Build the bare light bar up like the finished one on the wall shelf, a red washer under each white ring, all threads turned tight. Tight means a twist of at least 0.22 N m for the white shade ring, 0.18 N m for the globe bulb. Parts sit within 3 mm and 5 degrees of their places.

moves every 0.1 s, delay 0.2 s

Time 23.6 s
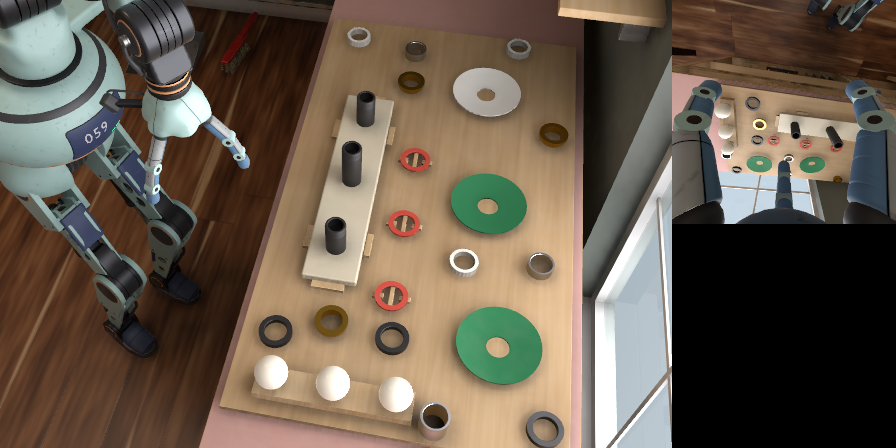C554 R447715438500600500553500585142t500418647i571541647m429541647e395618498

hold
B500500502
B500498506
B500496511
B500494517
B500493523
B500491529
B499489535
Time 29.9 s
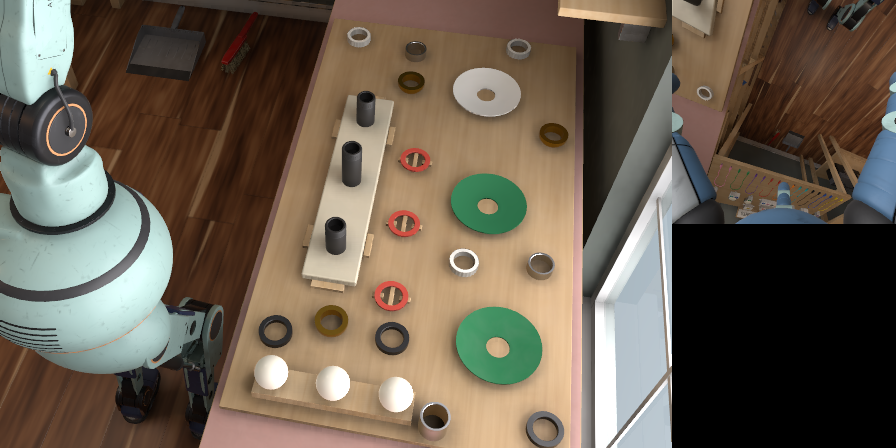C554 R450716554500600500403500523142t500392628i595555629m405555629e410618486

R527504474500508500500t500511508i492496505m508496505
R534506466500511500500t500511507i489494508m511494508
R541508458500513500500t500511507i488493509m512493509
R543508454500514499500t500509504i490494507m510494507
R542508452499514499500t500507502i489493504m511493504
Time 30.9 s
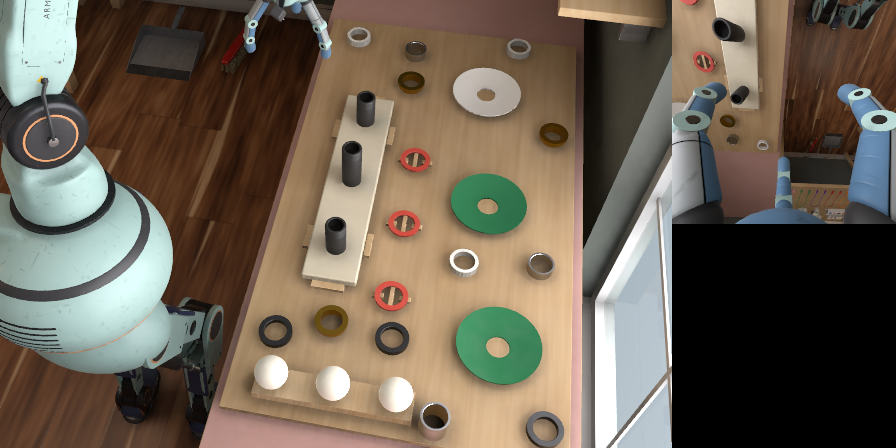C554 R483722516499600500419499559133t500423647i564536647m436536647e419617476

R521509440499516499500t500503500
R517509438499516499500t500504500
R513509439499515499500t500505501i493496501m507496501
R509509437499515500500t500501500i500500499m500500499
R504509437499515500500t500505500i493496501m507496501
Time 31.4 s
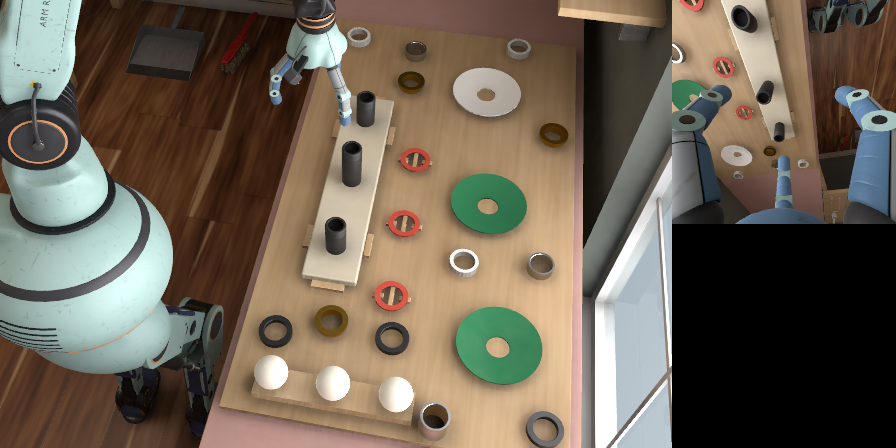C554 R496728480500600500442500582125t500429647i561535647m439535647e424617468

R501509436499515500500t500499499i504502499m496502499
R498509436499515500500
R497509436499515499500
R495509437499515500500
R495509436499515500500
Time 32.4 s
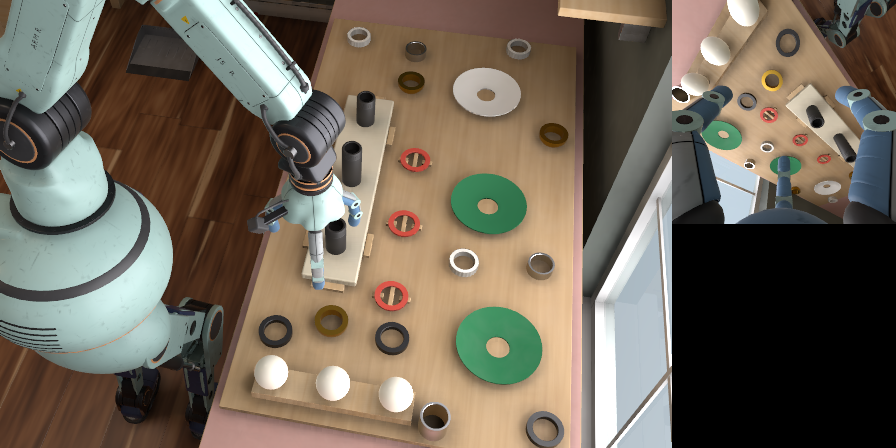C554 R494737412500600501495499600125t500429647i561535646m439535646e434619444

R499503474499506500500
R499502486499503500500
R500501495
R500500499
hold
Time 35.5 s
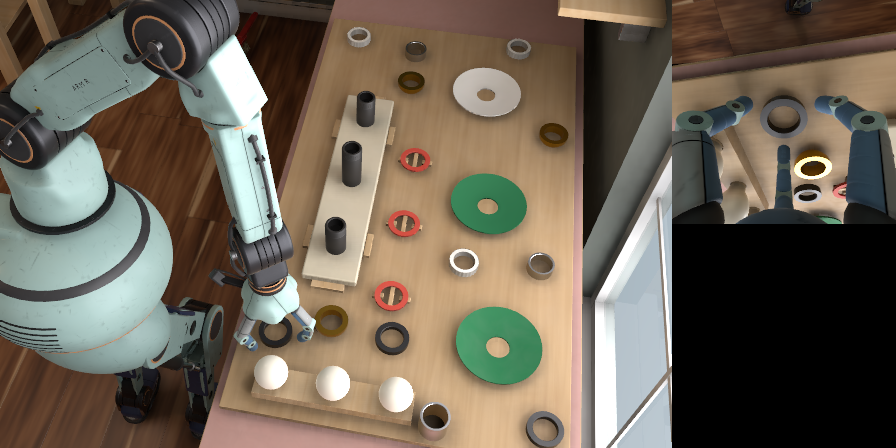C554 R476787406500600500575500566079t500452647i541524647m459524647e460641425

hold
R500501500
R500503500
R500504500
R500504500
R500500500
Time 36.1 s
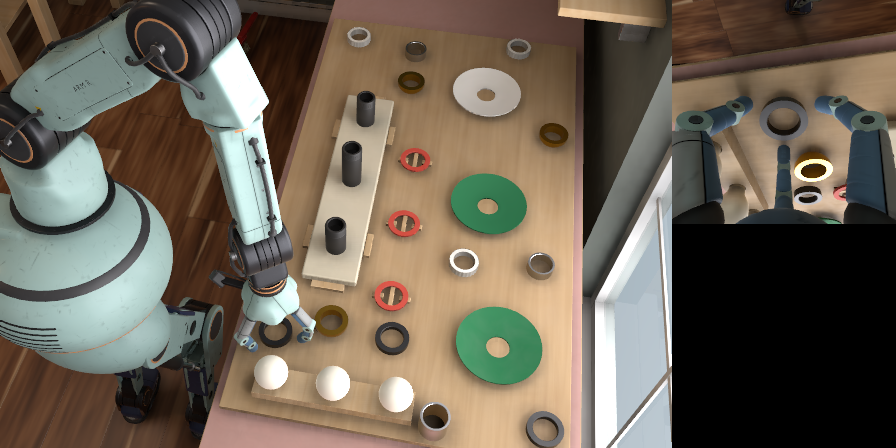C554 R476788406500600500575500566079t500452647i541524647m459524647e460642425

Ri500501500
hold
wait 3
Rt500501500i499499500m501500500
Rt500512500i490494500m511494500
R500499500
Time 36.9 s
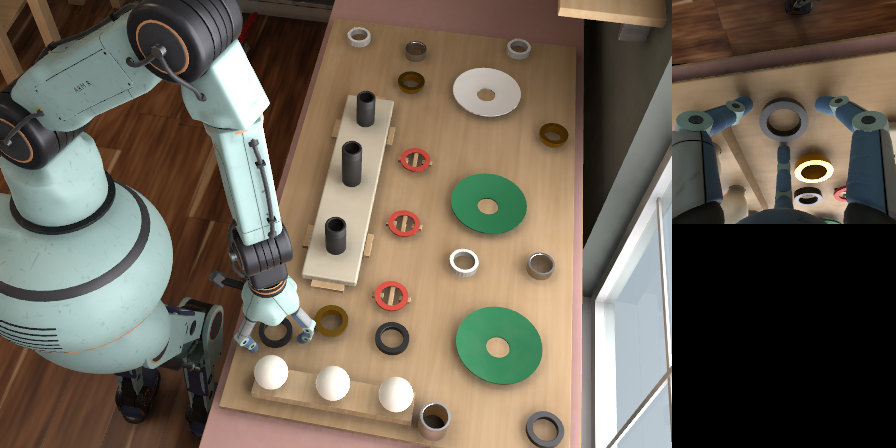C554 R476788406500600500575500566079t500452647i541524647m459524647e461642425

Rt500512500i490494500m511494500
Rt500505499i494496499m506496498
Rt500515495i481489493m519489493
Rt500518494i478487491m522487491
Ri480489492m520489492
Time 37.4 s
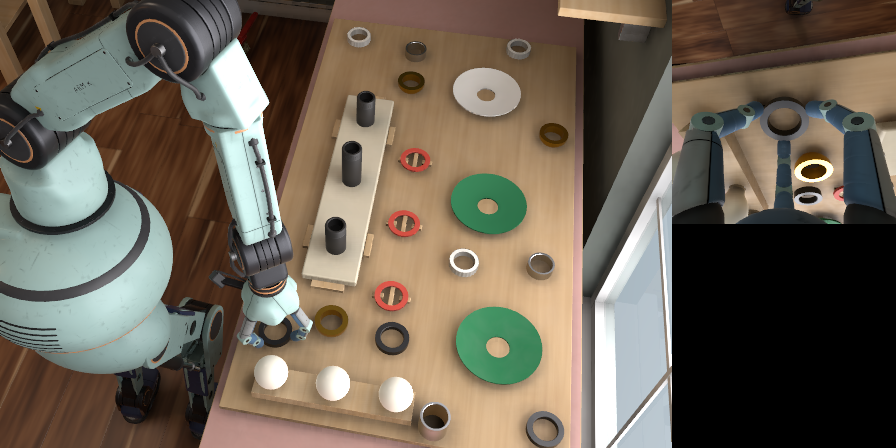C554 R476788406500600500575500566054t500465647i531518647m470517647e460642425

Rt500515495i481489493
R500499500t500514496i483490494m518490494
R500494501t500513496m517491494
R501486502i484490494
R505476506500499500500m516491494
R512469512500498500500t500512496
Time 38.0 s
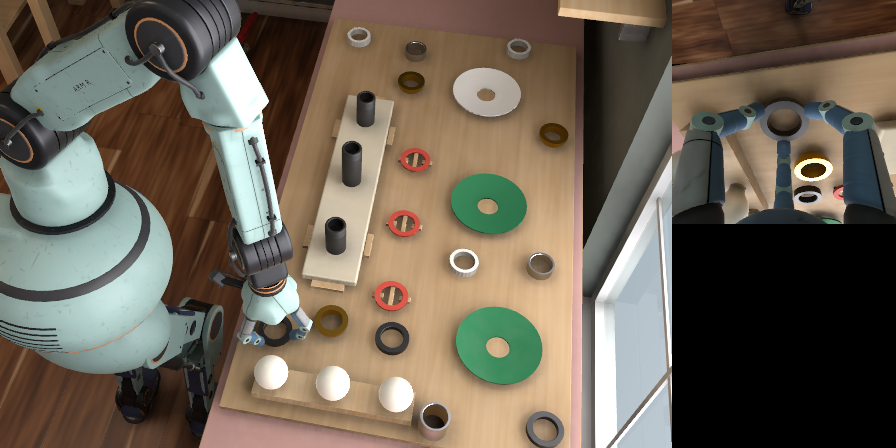C554 R476787406500600500575500566051t500467646i529517646m471517646e460641425

R523470523500497500500i485491495
R533474533500497500500
R537477539501497501500
R538478540501496500500
R539479540500496500500
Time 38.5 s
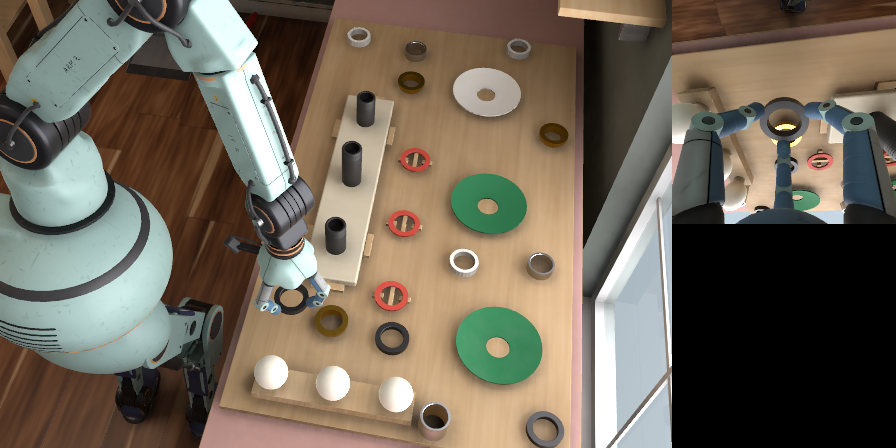C554 R485773415500600499573500569051t500467646i530517646m471517646e453632437

R538479540500496500500
R536480538501496500500
R532483534501497499500
R525492526501498499500
R518501519501498500500
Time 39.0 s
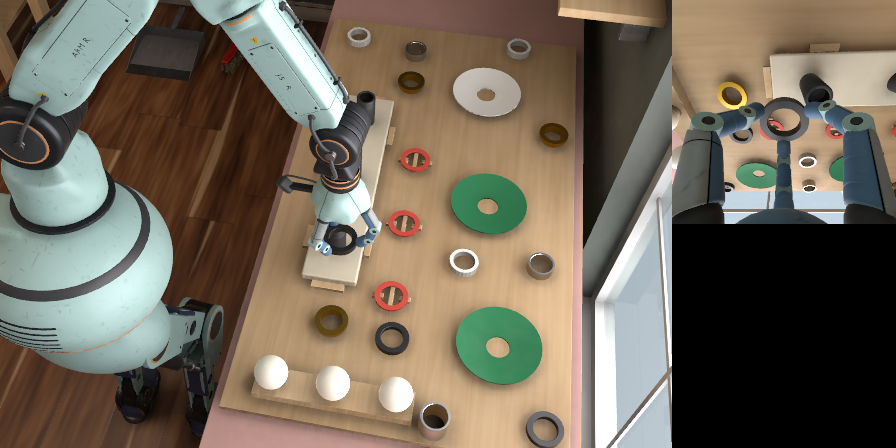C554 R506761437499600499567501574051t500467646i530517646m471517646e453631452

R510508510
R504509503
R500506500
hold
R500500500i485490494m516492494
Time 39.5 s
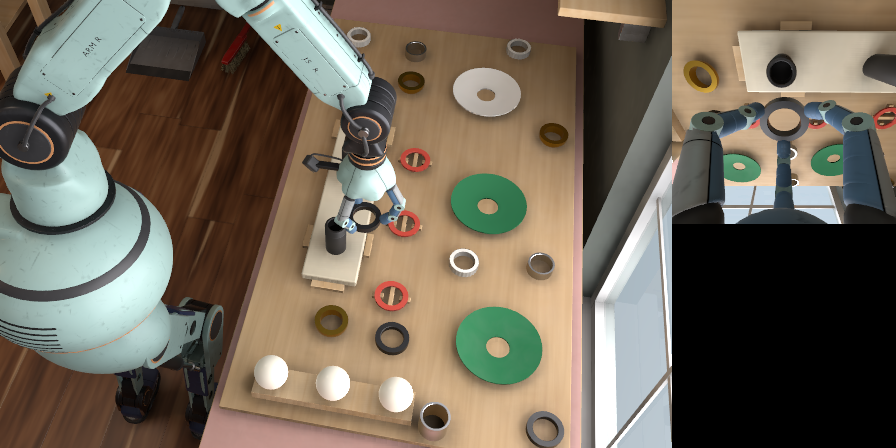C554 R514761445499600500565501576051t500467646i530517646m471517646e457634455

hold
R499500500
R493501501
R486502502
R476503502
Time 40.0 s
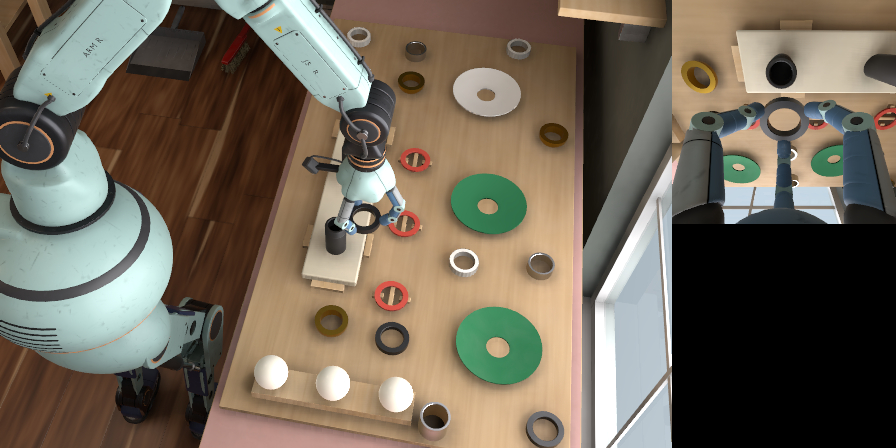C554 R514762445500600500565500576051t500467646i530517646m471517646e457635455

R472504503
R478507503
R488512501
R496514500
R499516500
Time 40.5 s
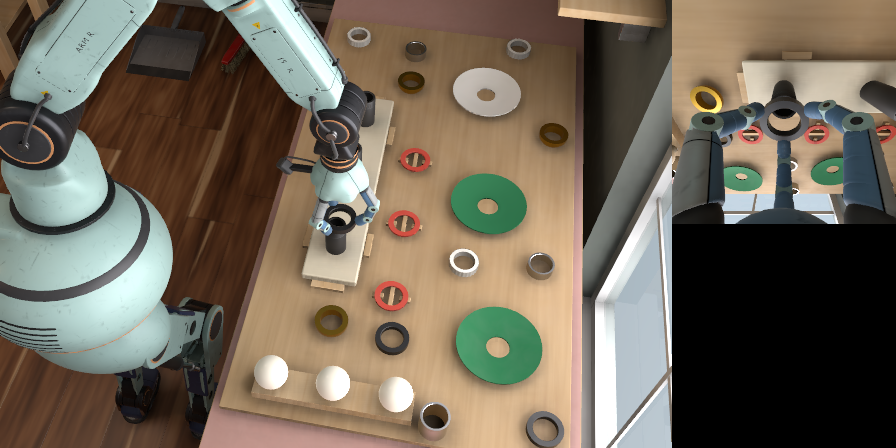C554 R504764446500600500565500576051t500467646i530517646m471517646e453631457

R500522500
R500527500
R500529500
R500527500
R500518500
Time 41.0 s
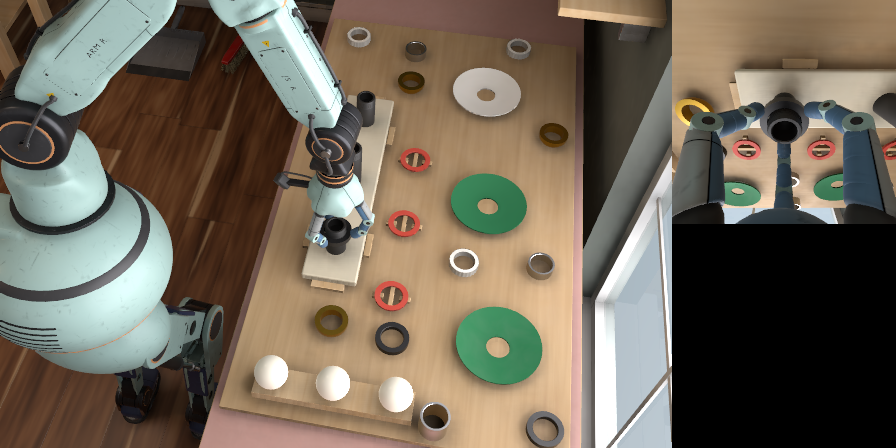C554 R502775447500600500565500576051t500467646i530517646m471517646e459637457

R500509500500500499500t500510497i488492496m512493496
R500503500t500503499i496497499m504498499
Rt500499500i501501500m499501500
Rt500497500i503502500m497502500
Rt500495500i504502500m496502500
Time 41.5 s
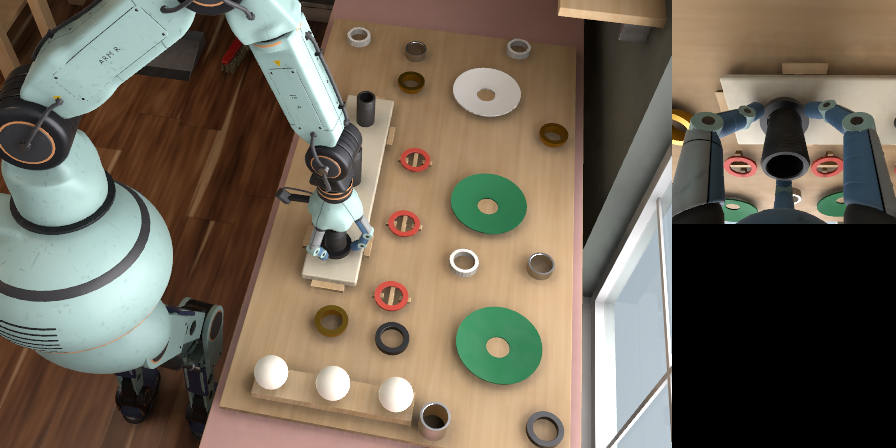C554 R502784447500600500565500576052t500466646i530517646m471517646e464643457

R500500500t500494500i505503500m494503500
Ri503502500m496502500
hold
hold
hold
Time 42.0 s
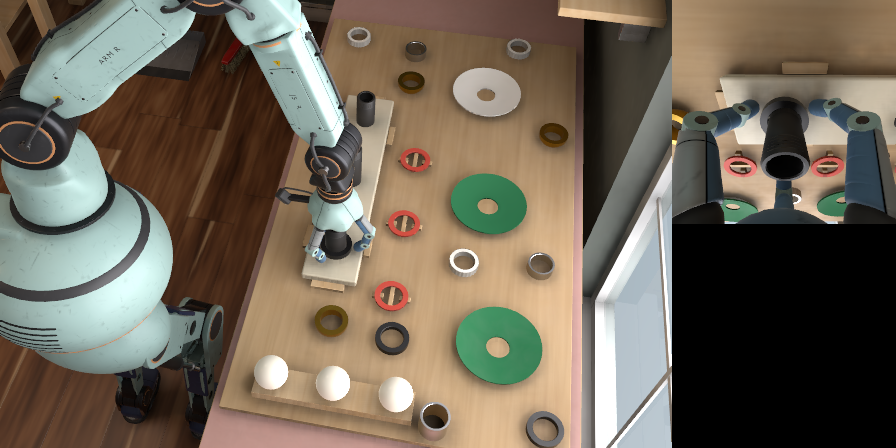C554 R502784447500600500565500576065t500459646i535520646m465520646e465643457

R500494500
R500486500
R500475500
R500465499t500495500i504502500m496503500
R502459496
R504459492500499500500
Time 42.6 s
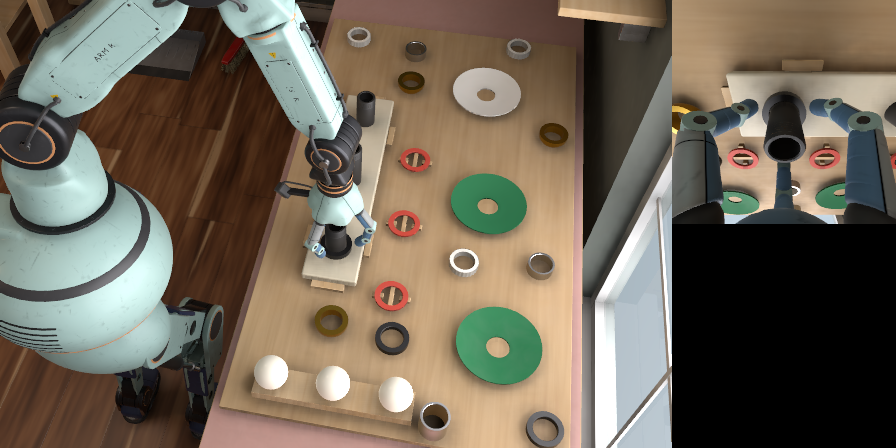C554 R502778447500600500565500576066t500459646i536521646m464520646e461639457

R510471482500497501500
R515487472500495501500
R521504462500494500500
R525514455500492500500
R526518453499492500500
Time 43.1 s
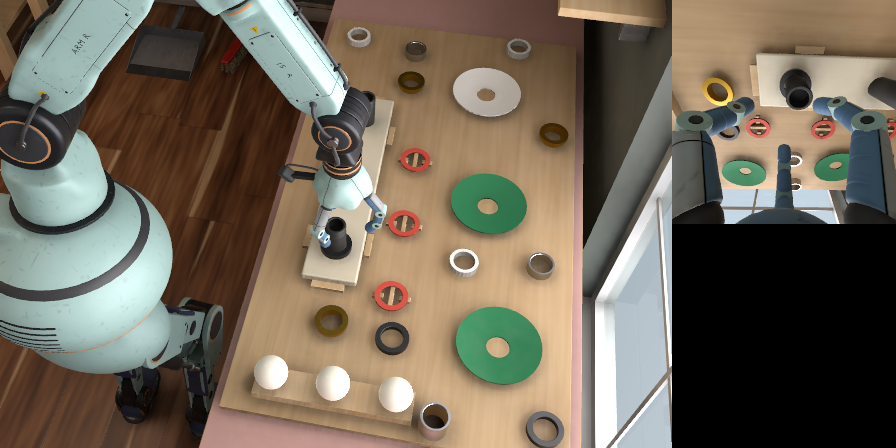C554 R506761439500600500562500578075t500454646i539522646m461523646e453631453

R526519451499492500500
R525519452499492500500
R524519455500493499500
R519521465500495499500
R513522476499496499500
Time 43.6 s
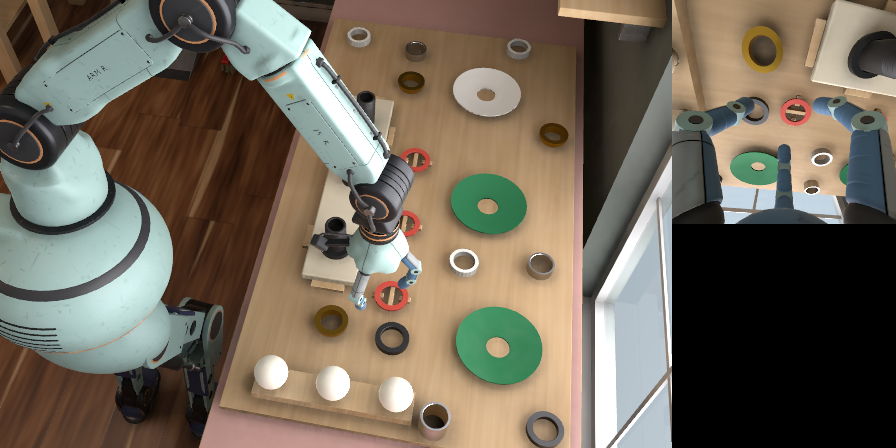C554 R519770414499600500550500587075t500454646i539522646m461523646e465644437

R507517489
R502511496
R500506499
R500502500
hold
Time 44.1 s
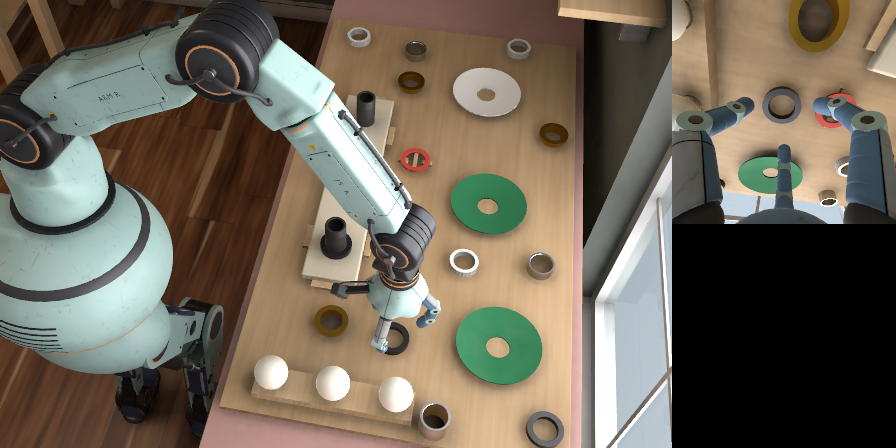C554 R526779402500600500544500590075t500454646i539522646m461523646e471654429

hold
R500504500
R500510499
R500516499
R500518499
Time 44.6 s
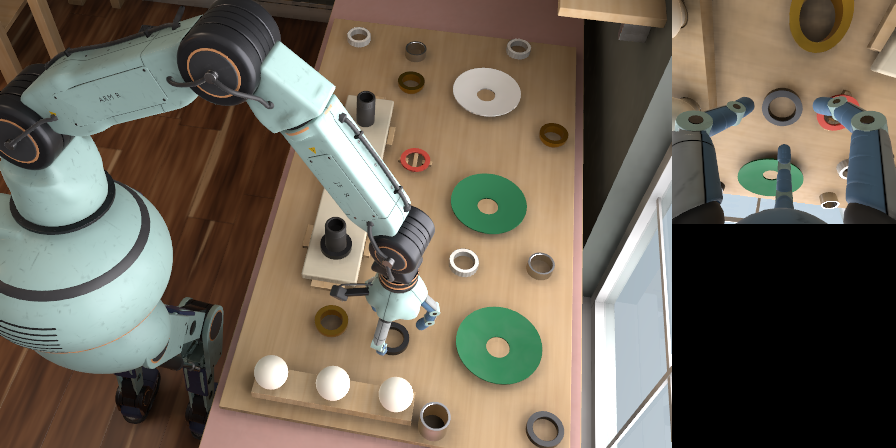C554 R525781402500600500544500590075t500454646i539522646m461523646e471655429

R500514500
R500510500
hold
hold
Rt500506500i495497500m505497500
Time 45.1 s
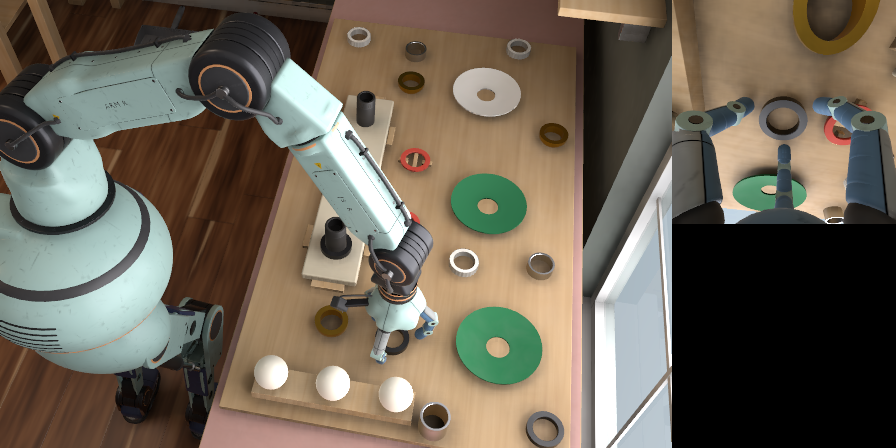C554 R525788402500600500544500590075t500454646i539522646m461523646e474660428

Rt500512500i490494500m510494500
Ri490494500
Rt500504499i495497499m505497499
Rt500514496i482490494m518489494
Rt500523491i471484486m529483486
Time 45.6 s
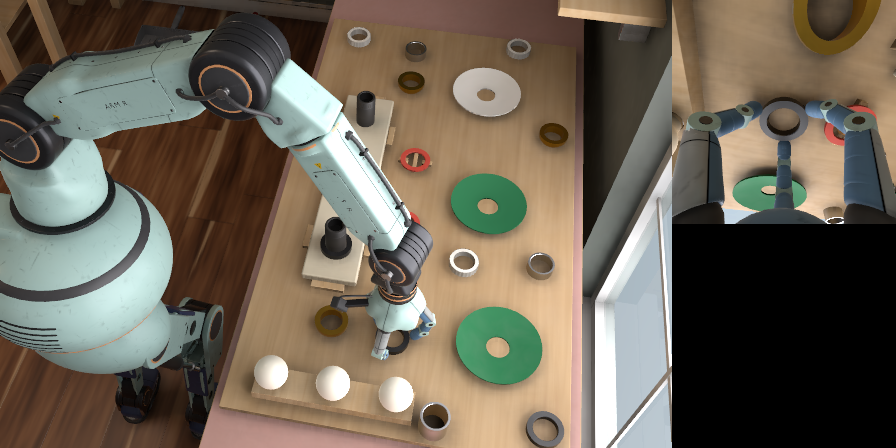C554 R526788402500600500544500590055t500464646i531518646m469518646e474660428

Rt500527490i468482483m532482483
Rt500524491i470483485m530483485
Rt500522492i473484487m528485487
Rt500520493i475485488m526486488
Rt500518494i477486490m525486490
R500499500t500517494i478486490m523487490
R500493501i479487491m523488491
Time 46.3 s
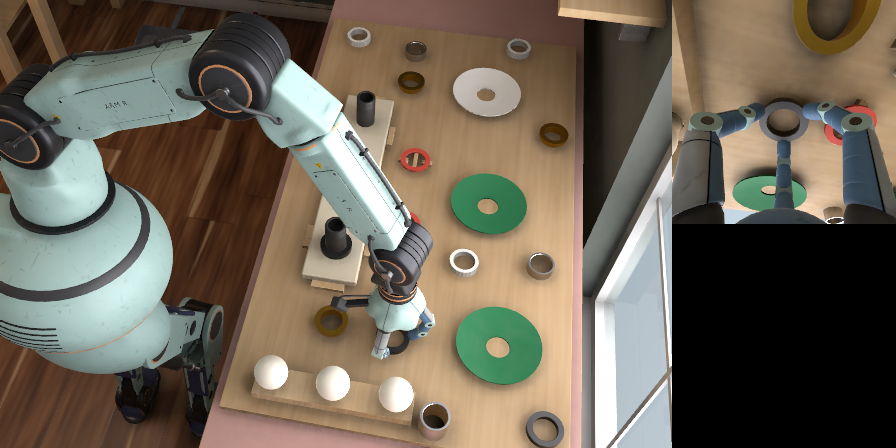C554 R526788402500600500544500590050t500467645i528517645m471517645e474660428

R500486503t500517495m522488491
R499480514500501500500t500516495
R498478527500503500500i480488492
R499478542500504500500m521489492
R498480553500505500500
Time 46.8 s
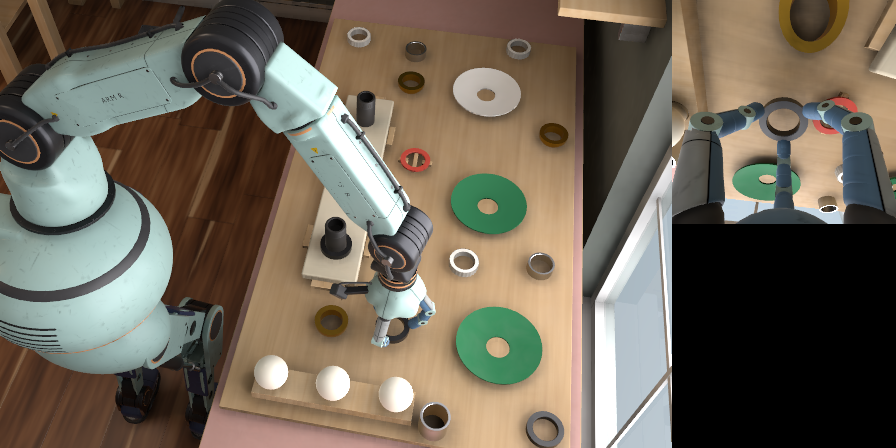C554 R525783404500600500545500589050t500466646i528516645m471517646e472656430

R497481558501505501500
R497482559501505501500
R497482559501505500500
R497481560500505500500
R497481560500505500500t500515495i481489492m520489492
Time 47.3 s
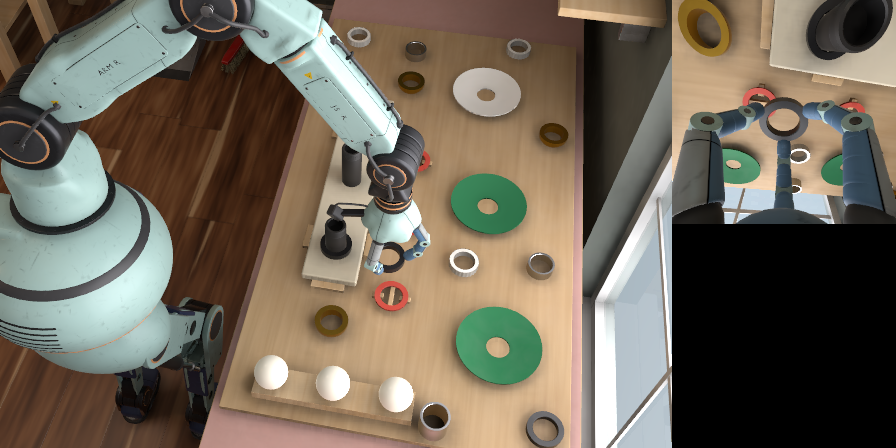C554 R524772432500600500553500585050t500466646i529516646m471517646e467645448

R497481559501505501500
R497481559501505501500
R497482557501505500500
R497485550501505500500
R498487539501504500500
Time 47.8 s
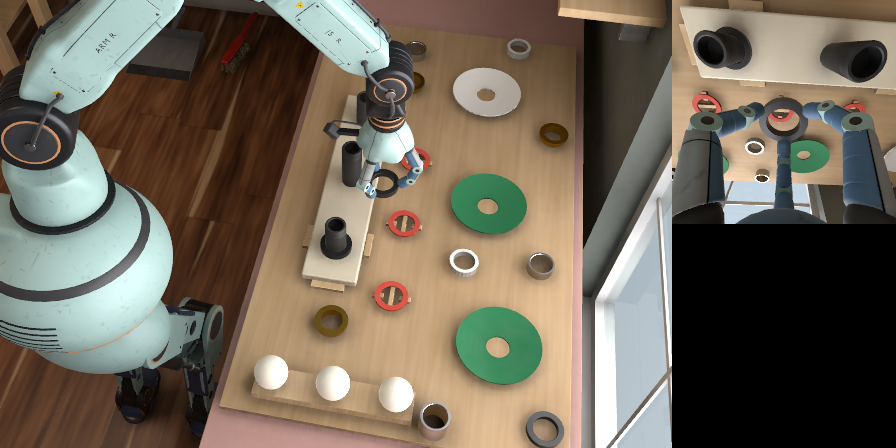C554 R523760468500600499562501579051t500466646i529516645m471517646e460639465

R499491526
R500495515501501500500
R501498507
hold
hold
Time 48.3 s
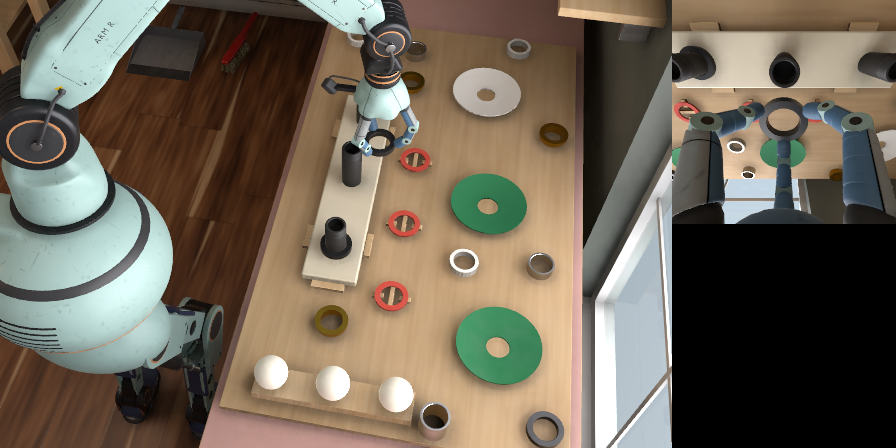C554 R522755484500600500566500575051t500466646i529516645m471517646e455637473

hold
R493501501
R485502502
R476503503
R471505504
R478508504
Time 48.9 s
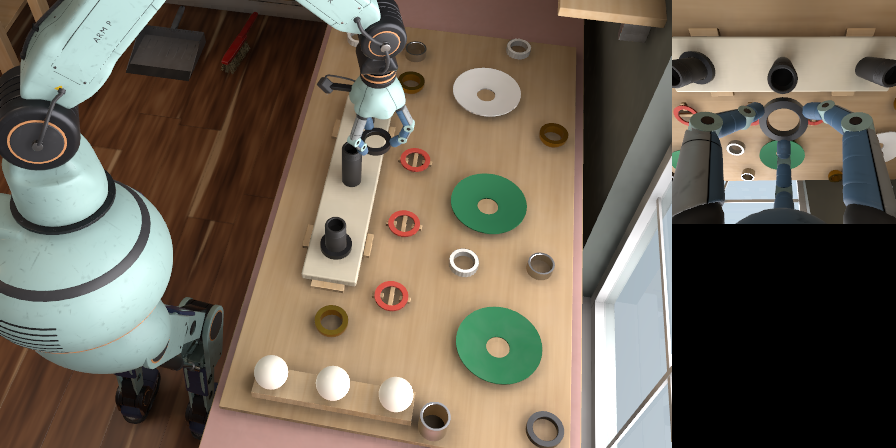C554 R519756484500600500566499575051t500466646i529516645m471517646e454636473

R487512502
R495513501
R499515500
R500521500
R500527500
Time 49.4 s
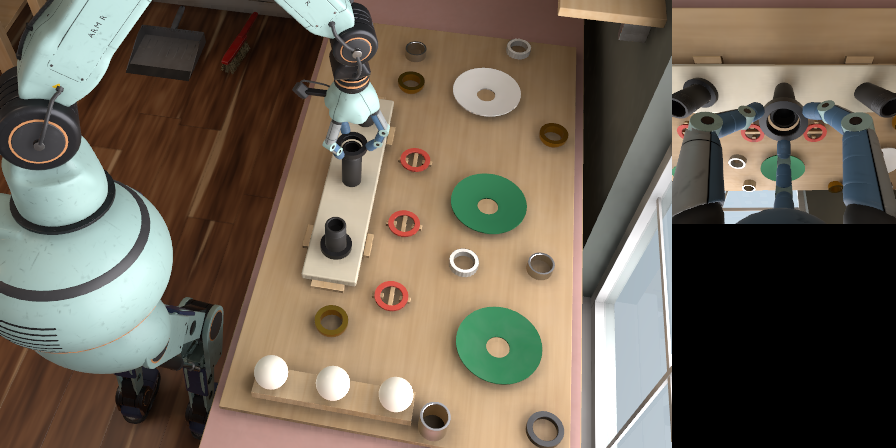C554 R509760486500600500566500575051t500466646i529516645m471517646e451634475

R500530500
R500531500
R500530500500500500500
R500526500
R500518500
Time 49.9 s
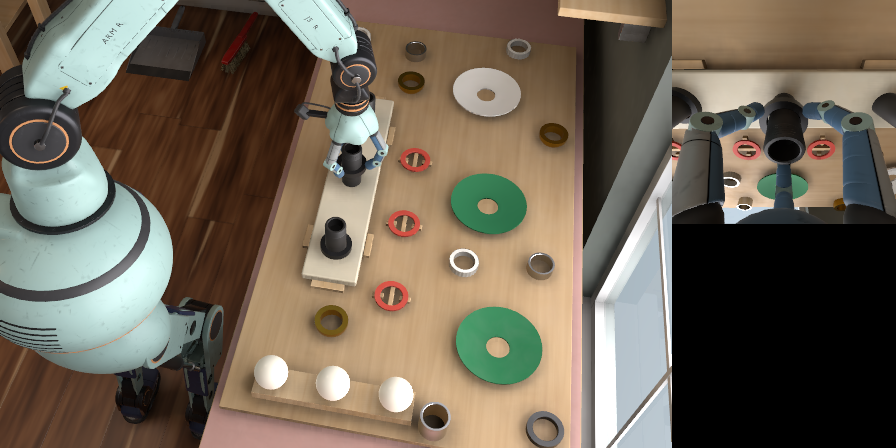C554 R509775486500600500566500575051t500466646i528516645m471517646e458642477

R500509500t500512497i486491495m516492495
Rt500504499i495497499m506497499
Rt500499500i501501500m499500500
Rt500497500i502502500m497501500
Rt500495500i504502500m496502500
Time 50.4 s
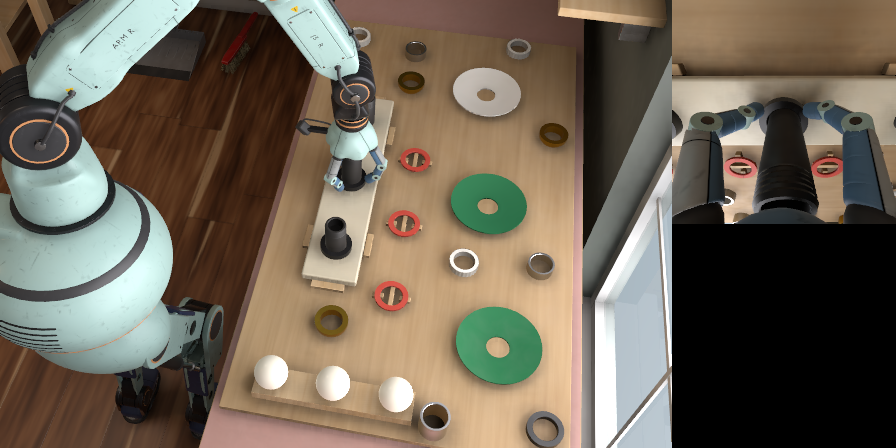C554 R509784486500600500566500575051t500466646i529516646m471517646e463648479

Rt500494500i505503500m495503500
hold
hold
Rt500499501
Ri501501501
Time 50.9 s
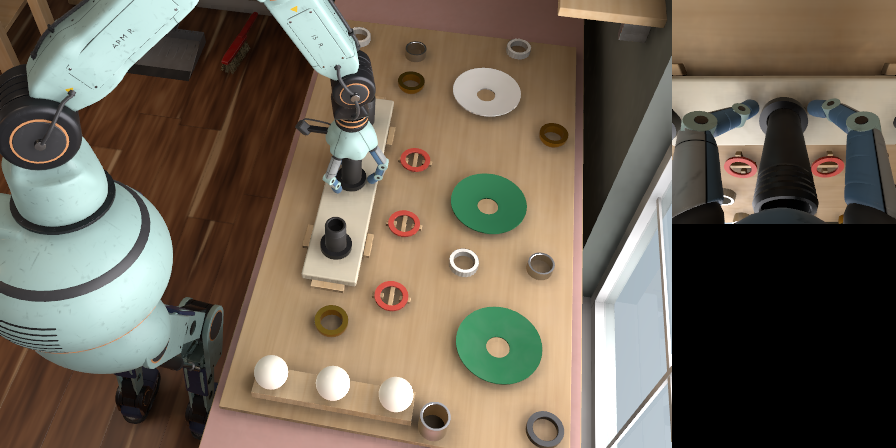C554 R509784486500600500566500575063t500460646i534519646m466519646e462648479

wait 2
R500494500
R500486500
R500474500
R500463500t500494500i505503500m495503501
R500455499t500482500i515509500m484509501
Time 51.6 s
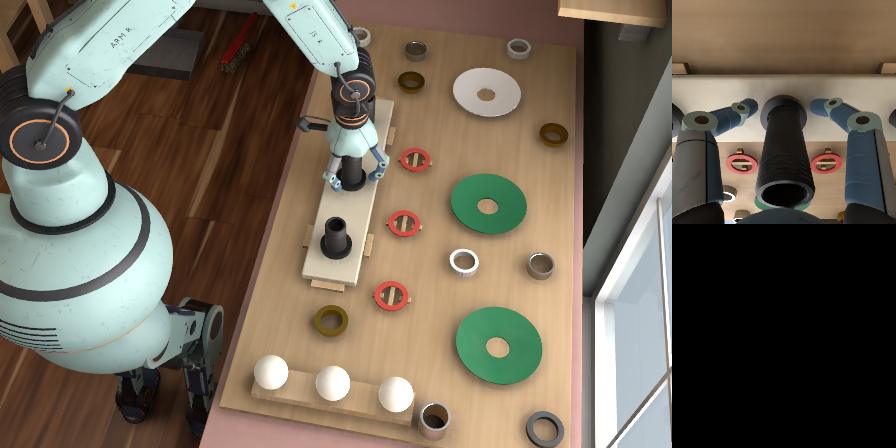C554 R509781486500600500566500575067t500458647i536521647m464520646e461646478

R502452496499499500500t500471500i525514500m475515501
R508460488499498498500t500469500i529516500m472517500
R514474479498496496500i521512499m479512499
R522489467497494495500
R528498458496493493500t500495499
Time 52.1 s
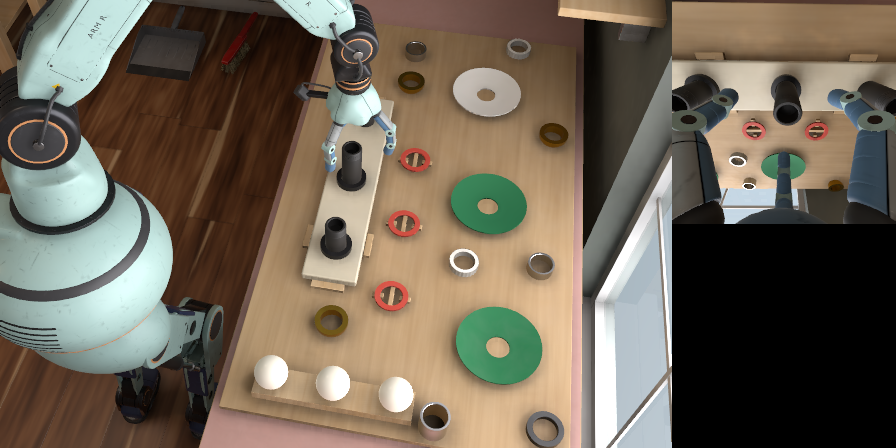C554 R511758483502600500565499576121t500430648i559534648m441534648e450633474

R532503452495492492500
R532503451494491492500t500499500
R532503451494491492500
R532503452494491491500t500501500
R533503451494491491500
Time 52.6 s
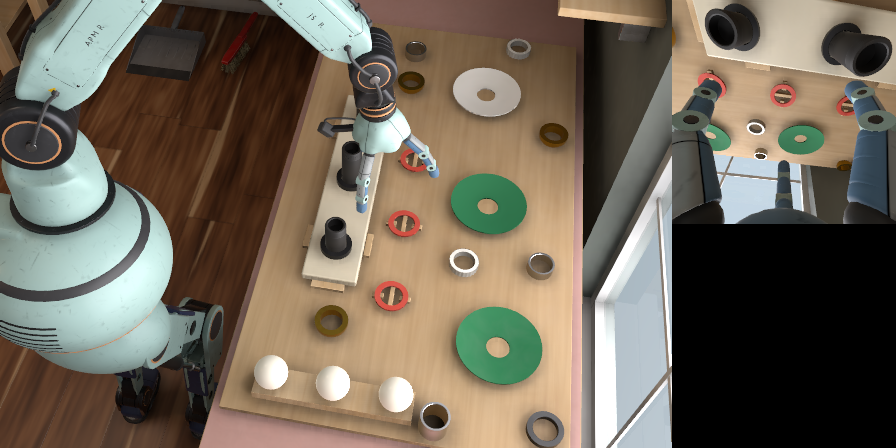C554 R526756461514599494553498585142t500418646i570540647m430540647e454634465

R533503451493492492500
R533504451493492492500
R532504452493492492500
R532503451493492492500
R532503451492492492500
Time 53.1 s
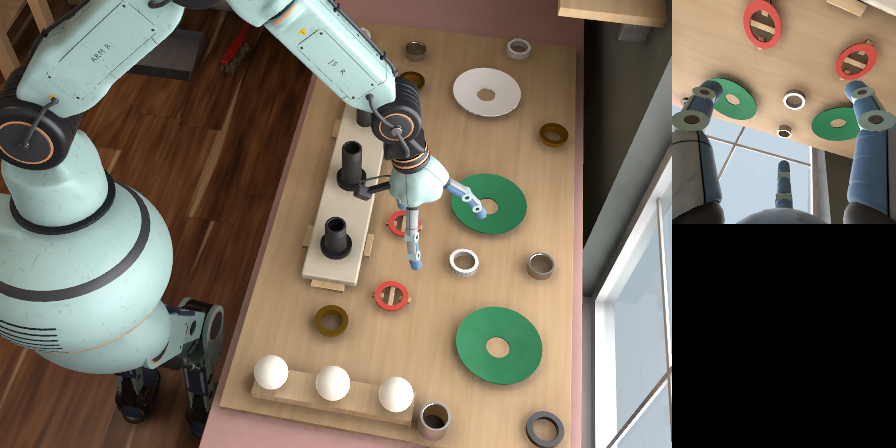C554 R542757437528595487540501592142t500419647i570540647m430540647e462640453

R532504451492492492500
R533504451492492492500
R533503451492493492500
R533503451491493493500
R533504451491492493500
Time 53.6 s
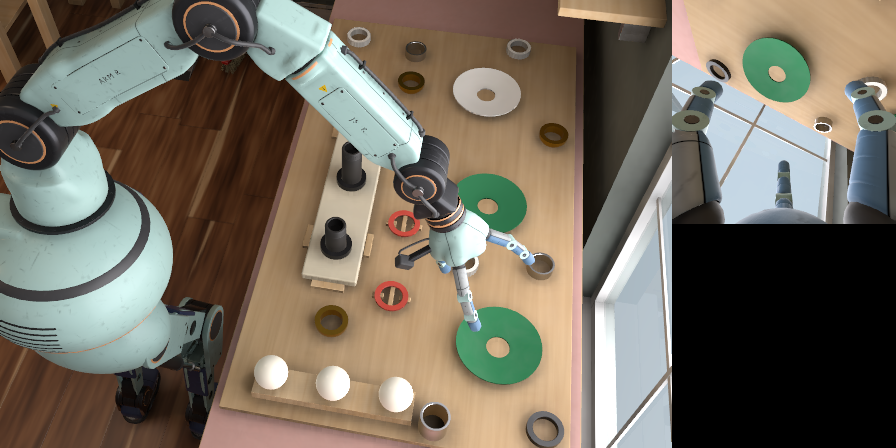C554 R562759407545587480524510597142t500419647i570540647m430540647e470649440

R533504451491493492500
R532504450490493492500
R532504451490493493500
R532504453491494493500
R531504456491494493500
